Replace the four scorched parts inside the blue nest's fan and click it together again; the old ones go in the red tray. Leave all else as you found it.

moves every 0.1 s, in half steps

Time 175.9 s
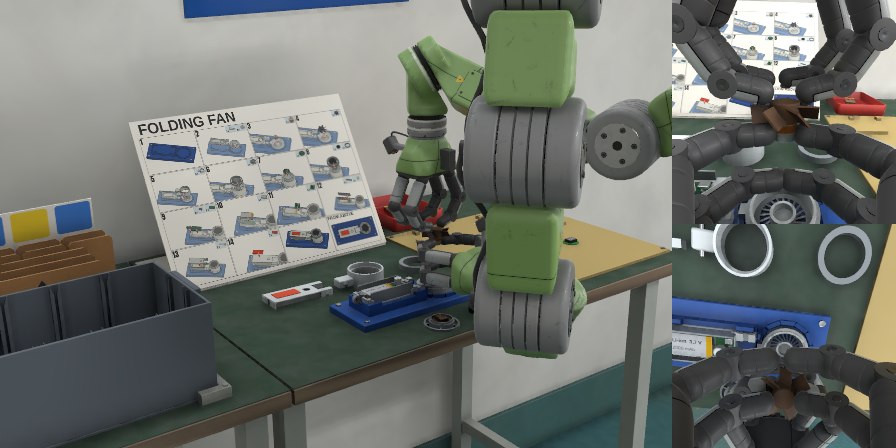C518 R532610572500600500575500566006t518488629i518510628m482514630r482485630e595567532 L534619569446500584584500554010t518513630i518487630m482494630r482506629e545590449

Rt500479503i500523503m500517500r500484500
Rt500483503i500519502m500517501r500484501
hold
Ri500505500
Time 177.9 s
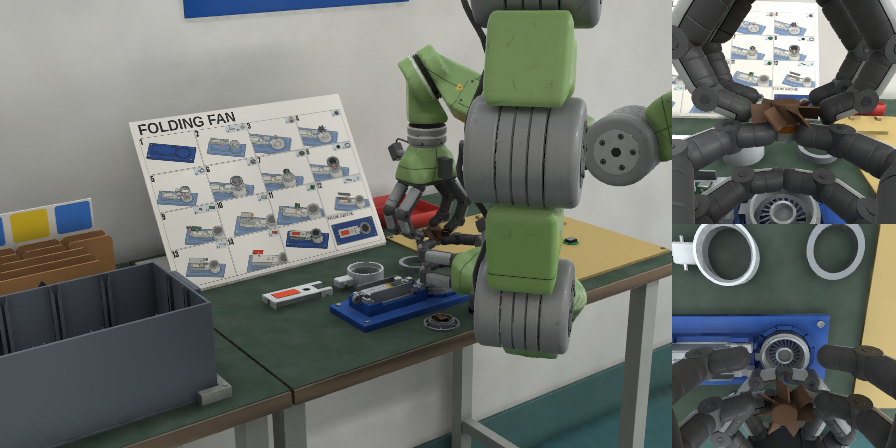C518 R532613573500600500583500556039t518473631i518528631m482528630r482473631e595569532 L534619569446500584584500554010t518513630i518487630m482494630r482506629e545590449

Rt500505500i500495500m500495500r500504500
Rt500499499i500498498m500498498r500503498
hold
Rt500503498i500496498m500494497r500507497
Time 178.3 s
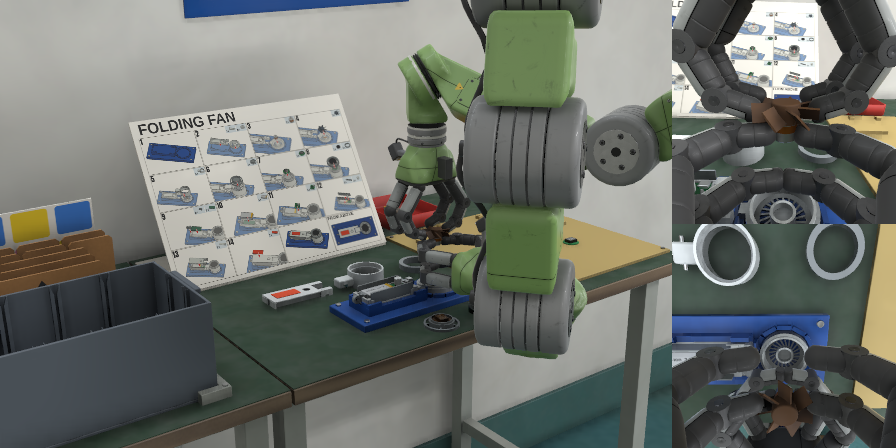C518 R532613573500600500583500556029t518477630i518521629m482523630r482477630e595569532 L534619569446500584584500554010t518513630i518487630m482494630r482506629e545590449

Ri500495499m500493498r500508498
Rt500505499i500495499m500492498r500508497
Rt500502500i500498500m500494499r500507498
Rt500502500i500498500m500493498r500508498
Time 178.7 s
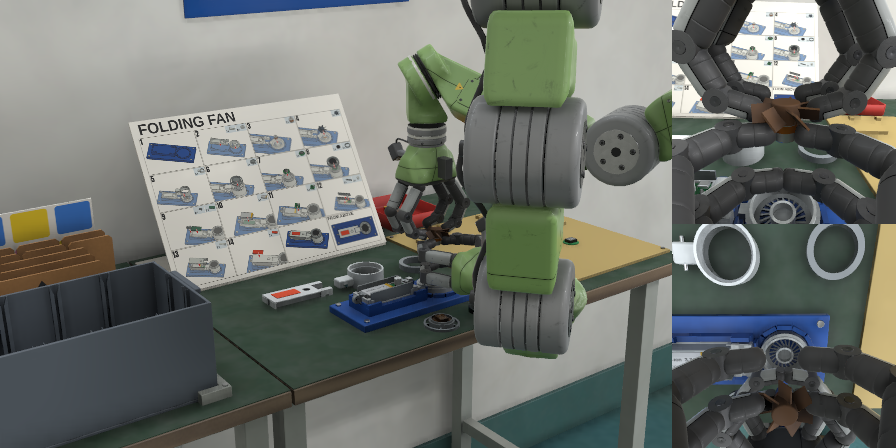C518 R532613573500600500583500556019t518481629i518517628m482522630r482478630e595569532 L534619569446500584584500554010t518513630i518487630m482494630r482506629e545590449

Rt500502499i500497499m500491497r500509497
Rt500503499i500496499m500490497r500511497
Rt500503500i500496499m500489497r500512496
Rt500503499i500496498m500488496r500513495
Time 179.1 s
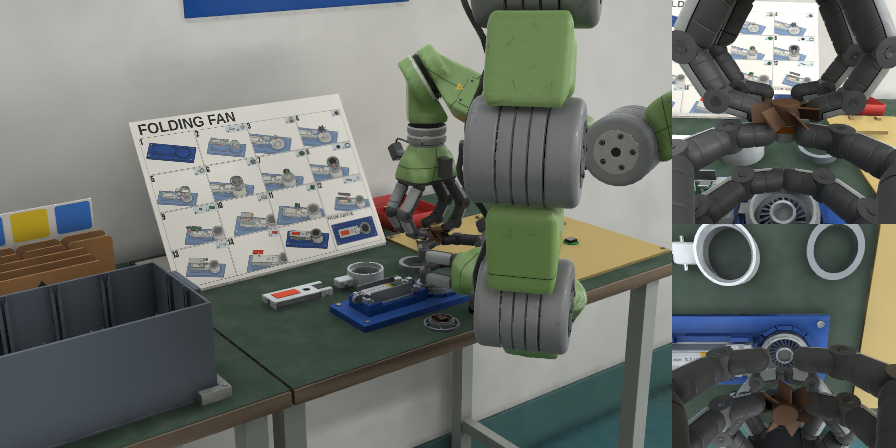C518 R532613573500600500583500556013t518484628i518513627m482521630r482479630e595569532 L534619569446500584584500554010t518513630i518487630m482494630r482506629e545590449

Rt500504499i500496498m500487495r500514494
Rt500500501i500500501m500491497r500510497
Rt500498502i500504503m500493498r500508498
Rt500496503i500507504m500496500r500504500
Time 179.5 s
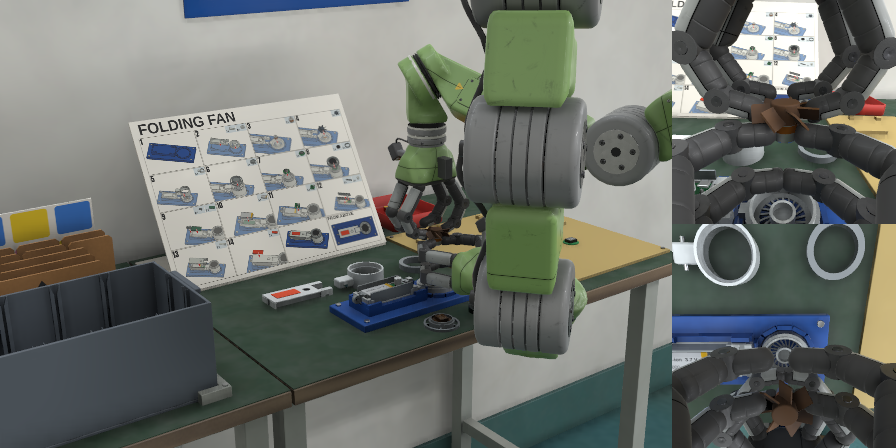C518 R532613573500600500583500556010t518486629i518512627m482521630r482479630e595569532 L535619569446500584584500554010t518513630i518487630m482494630r482506629e545590449

Rt500497502i500506503
Rm500495500r500505500
Rm500494499r500506499
Rm500493499r500507499
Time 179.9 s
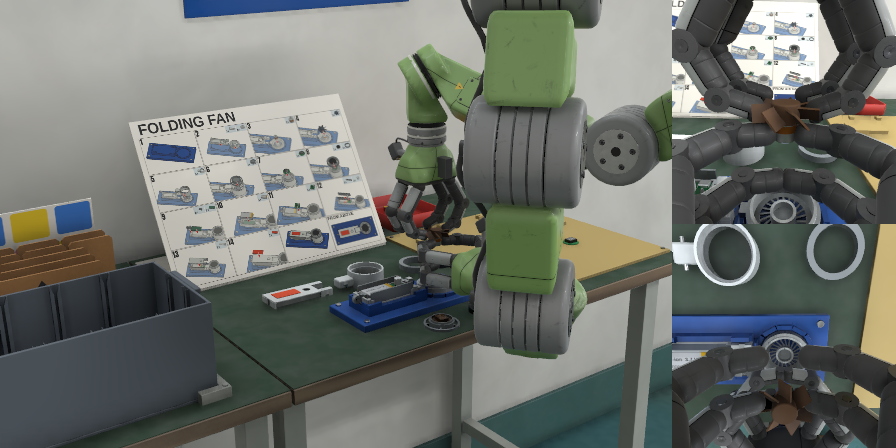C518 R532613573500600500583500556019t518483631i518517630m482521632r482478631e595569532 L534619569446500584584500554010t518513630i518487630m482494630r482506629e545590449

Rm500492498r500508499 Lt500488492i500518489m500517488r500484488
Rr500509499 Lt500479484i500530476m500528475r500472475
Rm500491497r500509498 Lt500473477i500537464m500534463r500466464
Rm500490496r500510498 Lt501473477r500466464
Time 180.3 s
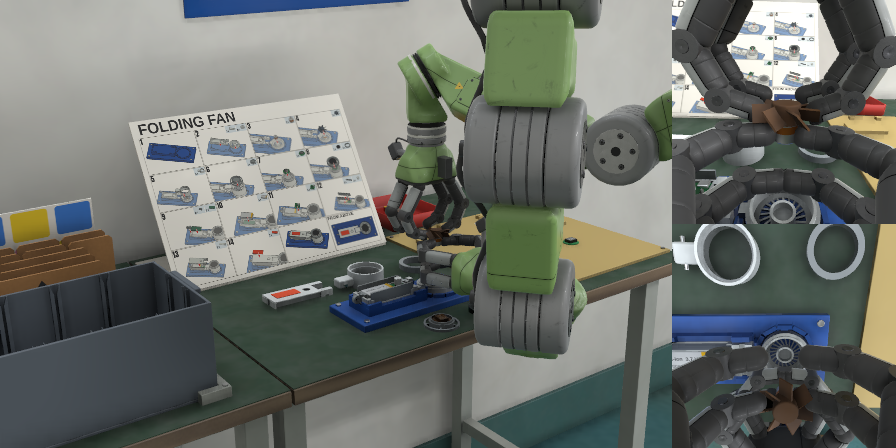C518 R532613573500600500583500556019t518483631i518518630m482522633r482479632e595569532 L534619569446500584584500554009t518512630i518487630m482495629r482505629e545590449

Rm500489496r500510497 Lm500534463
Rm500489496r500511497 Li500537462
Rm500488495
R502498499m500488494r500512496
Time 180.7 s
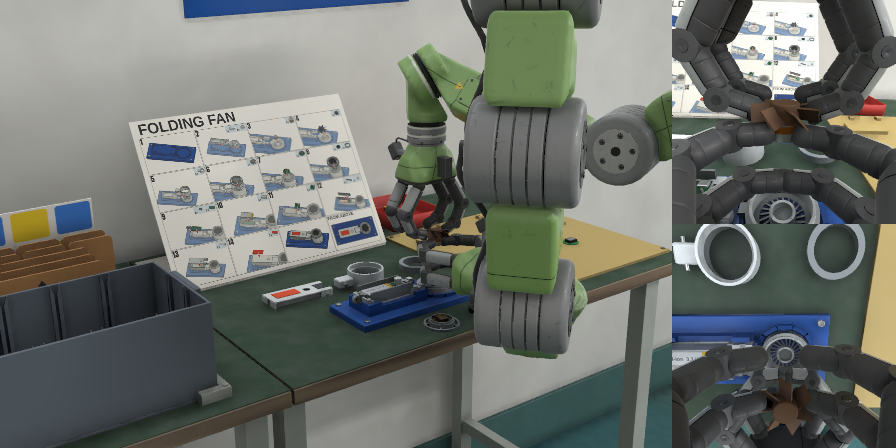C518 R532613573500600500583500556019t518483631i518518630m482521633r482479632e595569533 L535619569446500584584500554008t518511630i518487630m482495629r482505629e545590449

R502492499m500487494
R502486499m500486493r500513495
R502484499r500514495
R502480499m500485492
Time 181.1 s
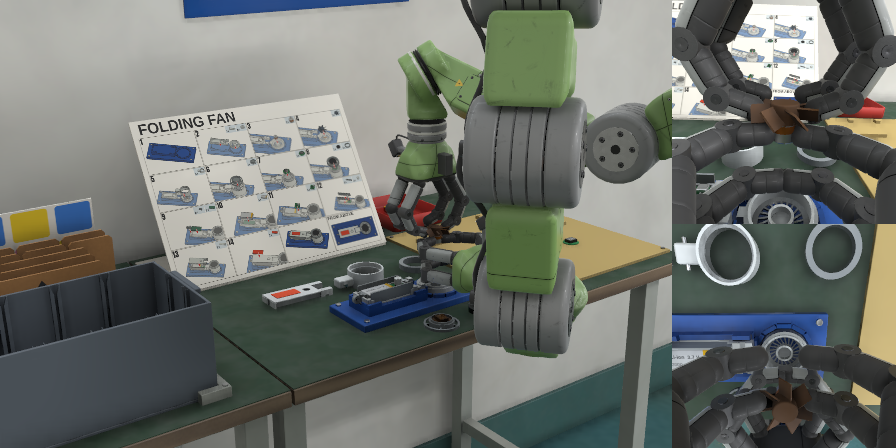C518 R532612573500600500583500556019t518483631i518518630m482521633r482479632e595568533 L535618570446499584584499554008t518511630i518487630m482495629r482505629e545590449

R500476497r500515494
R499474498m500485491r500515493
R499474498m500484490r500515492
R502488499r500516492
